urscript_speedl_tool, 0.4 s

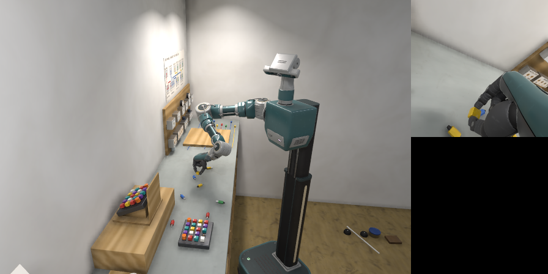R -43 763 1334, -17 98 11, -81 -20 55, 5, tips 15 32 124, 15 60 126, 7 44 66, -10 42 59, -21 41 54. Base. Camera 866, 0 39 92, 100 0 0

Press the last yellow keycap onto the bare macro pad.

speedl(in_tool([0.190, -0.147, -0.029, -0.04, 0.04, -0.27]), a=5)
rq_move(255)
set_thumb([0.000, 0.000, 0.000])
set_index([0.000, 0.000, 0.000])
set_middle([0.000, 0.000, 0.000])
set_ring([0.000, 0.000, 0.000])
set_little([0.000, 0.000, 0.000])
set_base([0.000, 0.000, 0.000])
